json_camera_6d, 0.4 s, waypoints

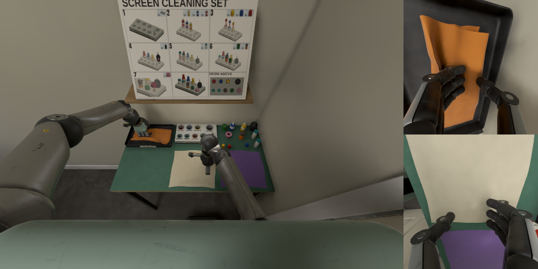R 31 172 787, 0 58 81, 1 -81 58, 60, tips 0 -40 145, 23 38 146, 0 38 147, -23 37 146. L -364 -25 950, 0 31 95, 0 -95 31, 20, tips 0 19 145, 23 -18 146, 0 -18 147, -23 -18 146. Base. Head 0 54. Camera 787, 0 -58 -81
{"right": {"position": [0.031, 0.172, 0.787], "rotation": [-1.000, -0.007, 0.003, 0.008, -0.815, 0.580], "gripper": 0.060, "thumb": [0.000, -0.040, 0.145], "index": [0.023, 0.038, 0.146], "middle": [0.000, 0.038, 0.147], "ring": [-0.023, 0.037, 0.146]}, "left": {"position": [-0.364, -0.025, 0.950], "rotation": [-1.000, -0.003, 0.006, 0.005, -0.952, 0.306], "gripper": 0.020, "thumb": [0.000, 0.019, 0.145], "index": [0.023, -0.018, 0.146], "middle": [0.000, -0.018, 0.147], "ring": [-0.023, -0.018, 0.146]}, "base": [0.000, 0.000, 0.000], "head": [0.001, 0.948]}

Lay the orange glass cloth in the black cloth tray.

{"right": {"position": [0.031, 0.172, 0.787], "rotation": [-1.000, -0.008, 0.002, 0.008, -0.814, 0.580], "gripper": 0.060, "thumb": [0.000, -0.040, 0.145], "index": [0.023, 0.038, 0.146], "middle": [0.000, 0.038, 0.147], "ring": [-0.023, 0.038, 0.146]}, "left": {"position": [-0.364, -0.021, 0.948], "rotation": [-1.000, -0.003, 0.005, 0.004, -0.952, 0.306], "gripper": 0.020, "thumb": [0.000, 0.020, 0.145], "index": [0.023, -0.018, 0.147], "middle": [0.000, -0.018, 0.147], "ring": [-0.023, -0.018, 0.147]}, "base": [0.000, 0.000, 0.000], "head": [0.001, 0.948]}
